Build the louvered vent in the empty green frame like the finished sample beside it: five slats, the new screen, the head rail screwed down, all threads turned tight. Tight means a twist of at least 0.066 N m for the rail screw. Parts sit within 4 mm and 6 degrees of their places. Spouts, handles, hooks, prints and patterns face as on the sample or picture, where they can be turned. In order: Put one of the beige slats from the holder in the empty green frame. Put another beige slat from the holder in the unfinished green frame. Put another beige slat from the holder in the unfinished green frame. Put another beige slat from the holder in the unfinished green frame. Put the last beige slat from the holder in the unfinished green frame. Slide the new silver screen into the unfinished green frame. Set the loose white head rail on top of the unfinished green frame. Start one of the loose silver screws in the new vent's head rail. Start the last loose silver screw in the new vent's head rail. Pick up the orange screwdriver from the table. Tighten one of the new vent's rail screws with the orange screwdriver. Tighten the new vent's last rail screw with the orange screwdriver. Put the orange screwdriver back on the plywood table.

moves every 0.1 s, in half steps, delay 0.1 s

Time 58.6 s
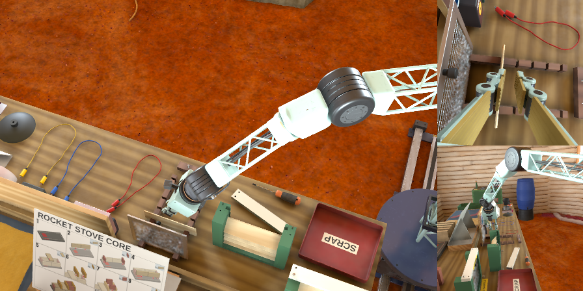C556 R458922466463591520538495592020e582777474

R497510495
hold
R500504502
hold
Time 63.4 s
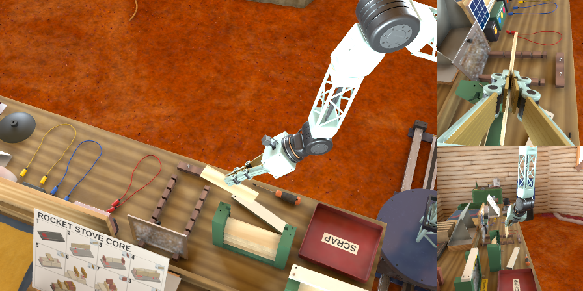C556 R513893480426567491523537590004e599722490

R554484476460488486500
R552486477462488483500
R552484477462488483500
R550486477463488481500
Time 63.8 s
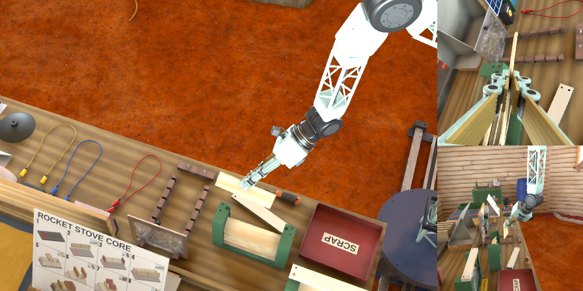C556 R525890474433568470522557579004e601716501

R547496470465490481500
R533514450473492487500
R518528441482494493500
R505526456
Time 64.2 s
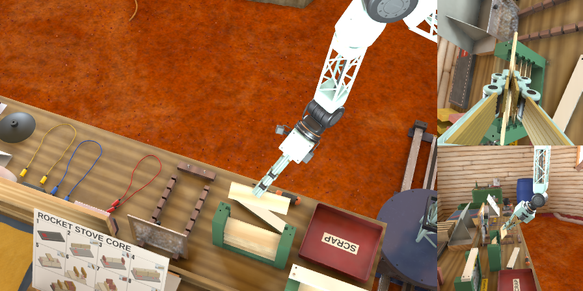C556 R535890466443567452525570567004e600716508

R500512482
R499502496500498500500
R498502500
hold
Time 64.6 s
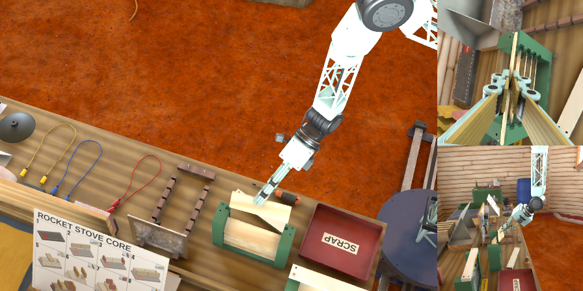C556 R535893462444566450525571566004e598720505

hold
R498506492
R495512487
R493516485
